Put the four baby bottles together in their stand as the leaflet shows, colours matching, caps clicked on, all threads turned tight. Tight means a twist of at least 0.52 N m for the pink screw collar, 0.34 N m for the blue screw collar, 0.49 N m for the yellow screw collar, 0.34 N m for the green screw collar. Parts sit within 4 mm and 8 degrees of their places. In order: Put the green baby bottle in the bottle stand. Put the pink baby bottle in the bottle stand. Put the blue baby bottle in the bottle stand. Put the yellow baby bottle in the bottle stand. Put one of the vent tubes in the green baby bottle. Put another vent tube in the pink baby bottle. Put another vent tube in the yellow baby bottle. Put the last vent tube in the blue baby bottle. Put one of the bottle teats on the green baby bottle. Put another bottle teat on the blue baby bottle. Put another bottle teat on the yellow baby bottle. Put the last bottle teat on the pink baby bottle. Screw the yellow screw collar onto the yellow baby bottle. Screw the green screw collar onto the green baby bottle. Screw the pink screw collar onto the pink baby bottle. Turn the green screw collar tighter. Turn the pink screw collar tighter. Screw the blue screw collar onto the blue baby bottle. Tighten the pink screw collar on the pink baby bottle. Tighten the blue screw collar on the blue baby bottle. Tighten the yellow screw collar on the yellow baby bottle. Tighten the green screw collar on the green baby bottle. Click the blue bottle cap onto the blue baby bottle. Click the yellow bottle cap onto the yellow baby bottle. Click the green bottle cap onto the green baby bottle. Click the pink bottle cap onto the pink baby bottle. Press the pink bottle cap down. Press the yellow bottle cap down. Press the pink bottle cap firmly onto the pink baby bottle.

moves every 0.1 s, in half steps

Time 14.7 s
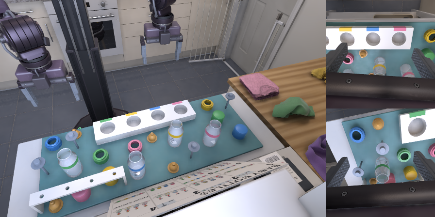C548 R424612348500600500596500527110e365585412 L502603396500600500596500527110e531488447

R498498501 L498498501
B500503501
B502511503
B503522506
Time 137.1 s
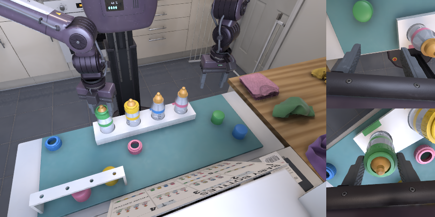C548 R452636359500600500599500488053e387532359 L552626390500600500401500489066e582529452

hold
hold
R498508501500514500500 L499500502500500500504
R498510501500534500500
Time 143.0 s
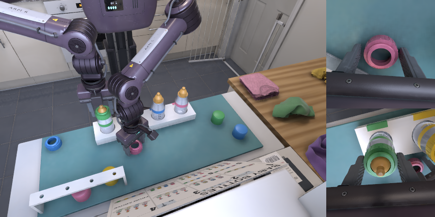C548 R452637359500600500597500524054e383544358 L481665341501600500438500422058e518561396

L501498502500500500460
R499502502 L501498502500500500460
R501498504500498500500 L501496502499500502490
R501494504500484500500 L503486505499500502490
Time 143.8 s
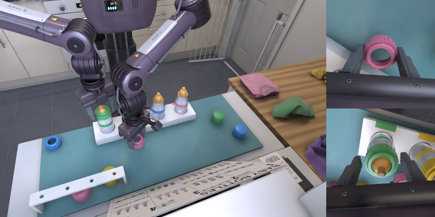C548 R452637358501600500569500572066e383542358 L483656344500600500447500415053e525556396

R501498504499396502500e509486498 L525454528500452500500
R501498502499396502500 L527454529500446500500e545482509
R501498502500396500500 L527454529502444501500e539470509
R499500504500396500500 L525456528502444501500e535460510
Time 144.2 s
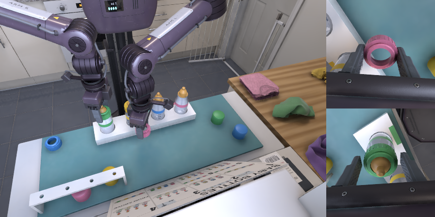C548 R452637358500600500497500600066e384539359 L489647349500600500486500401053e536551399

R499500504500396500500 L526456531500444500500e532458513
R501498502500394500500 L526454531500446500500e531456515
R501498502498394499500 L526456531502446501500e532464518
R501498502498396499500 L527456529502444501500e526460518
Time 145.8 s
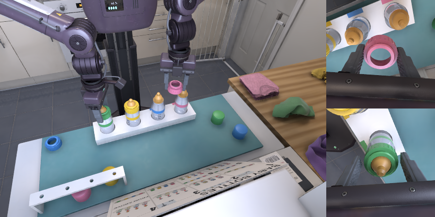C548 R452637359500600500509500400066e388530360 L517620378500600499600500499053e568527425

R499498502500396500500e502504499 L540492543502446501500e525486543
R499498504500396500500 L535498537502456501500e525500536
R499500502500396500500 L526506531500470500500
R500498500500396500500 L519510522500484500500
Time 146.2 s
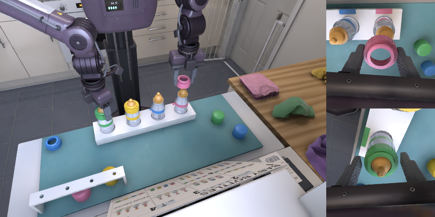C548 R452637359500600500578500437066e389529360 L524620386500600500596500528053e574526435

R499500502500398500500 L511512514500494500500
R499498502500408500500 L504510507501498498500
R499498502500424500500 L503508505
R498498501500456500500
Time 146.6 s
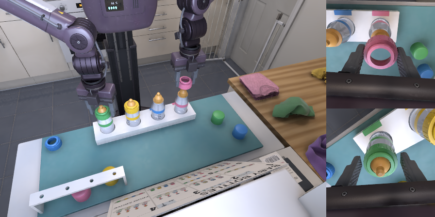C548 R452637358500600500600500495066e390526360 L526622387500600500595500530053e575528436

R498500501500486500500
hold
hold
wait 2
L498500501
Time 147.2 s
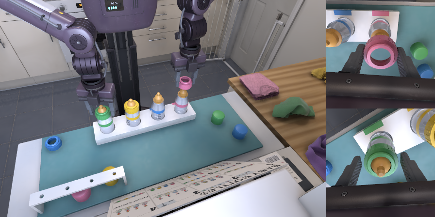C548 R452637358500600500600500497066e390525360 L526622387500600500595500530053e575528436

L495500503
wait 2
L499498502
hold
L499504502
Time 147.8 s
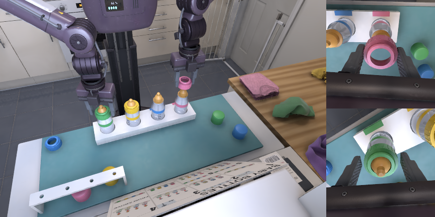C548 R452637358500600500600500497066e390525360 L525622387500600500595500530053e575528435

L499514502
L499528502
L499542502
L499548502
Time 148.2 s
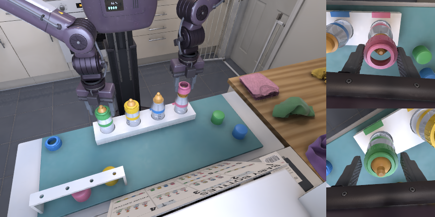C548 R452637358500600500600500497066e390525360 L525630387500600500595499530053e575531434

L499544502e500520487
L499536502e497512489
L499522504
L499510504
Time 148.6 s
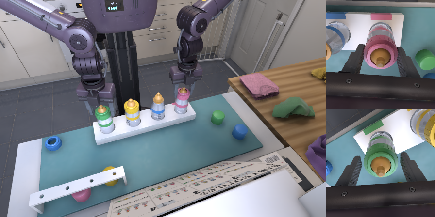C548 R452637358500600500600500497066e390526360 L525636387500600500595500530053e574534431

hold
hold
hold
R501498502500498500460
R499498502500498500460
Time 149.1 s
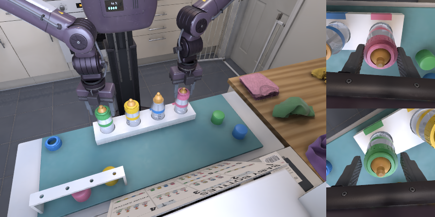C548 R452637359500600500600500498066e390525360 L525636387500600500595500530053e574534431

R499498502500500500460
hold
R499500502500500500460
R499500502498500499490
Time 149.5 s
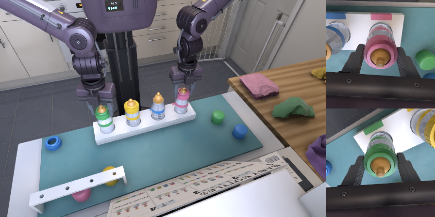C548 R452637359500600500600500498053e390525360 L525636387500600500595500530053e574534431

R499502502498508499490 L499506502499508502500
R499508502500524500490 L499508502499524502500
R501510502500550500500 L499510502500548500500
R499510502501580498500e497516495 L499510502500578500500e492490491
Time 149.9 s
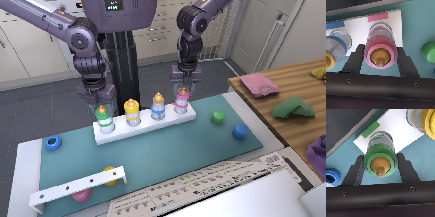C548 R452637359499600499596500470053e390527360 L525636387500600500600500503053e574534431

R499510502501598498500 L499510502500598500500e492486493
R499510502501604498500 L499510502500602500500e492488493
R499510502501606498500 L499508502500602500500e492488493
R499510502500606500500 L499508504499604502500e493490496
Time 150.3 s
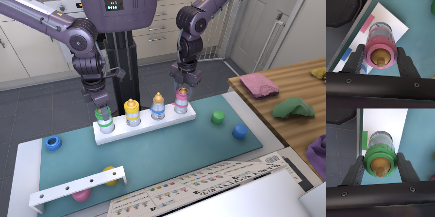C548 R452637359500600500547500412053e388530359 L525637387500600500574500433053e572530430

R499510502500606500500 L499508504500604500500e501504498
R498510501498606499500 L499508504500604500500
R498508501498604499500 L499508502500604500500
R498508501500606500500 L499508502500604500500e502508499
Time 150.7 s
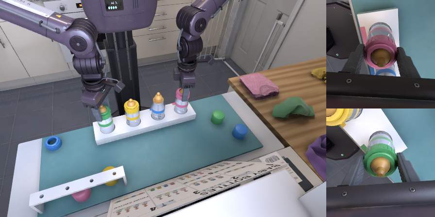C548 R452637359500600500470500404053e386534359 L525637387500600500505500400053e572528430

R498508501500606500500 L499508504500604500500
R499508504500606500500e497518497 L499508504500604500500
R499508504500604500500e499516498 L499508504500604500500e502506499
R497508503500604500500e501516498 L499508504500604500500
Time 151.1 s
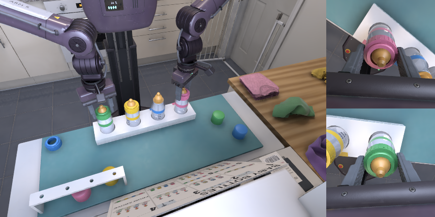C548 R452637358500600500411500454053e385538358 L525637387501600500433500425053e572529430

R499508504500606500500 L501508502502604501500e502506499
R499508504500606500500 L499508502502604501500e503512497
R499508504502606501500 L499506504500602500500
R499508502502606501500 L499506504500604500500
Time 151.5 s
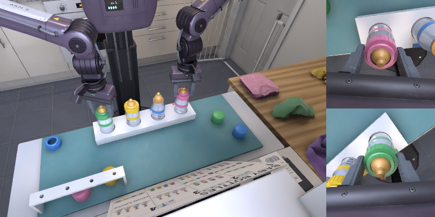C548 R452637358500600500405500531053e384541358 L525637387500600500400500494053e572529430

R499508504500606500500 L499506502500604500500e502508499
R499506504500606500500e501508498 L501506504500604500500
R499506502501606498500e504494499 L501506504500604500500e499502498
R499506502501604498500 L499506502500604500500e499510496
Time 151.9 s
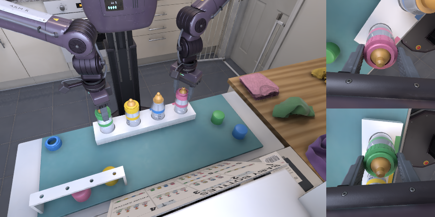C548 R452638359500600499456500590053e384542358 L525637387500600500425501566053e572529430

R499506502500606500500 L499506502500604500500
R501506502500606500500e505506497 L499506502500602500500
R499506502501606498500e504494499 L499506502500602500500e499506496
R499506502501606498500 L499506504500604500500
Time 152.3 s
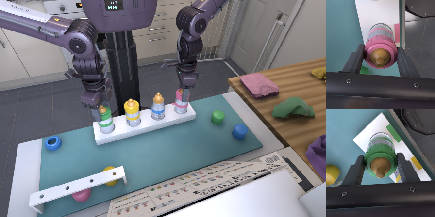C548 R452638359500600500533500594053e384542358 L525637387500600500493500600053e572529430

R501506502501606498500e498512499 L501506504500604500500
R501506502501604498500 L499504502500604500500
R499506502501598498500 L499504502500598500500
R499504502501588498500 L499504504500586500500
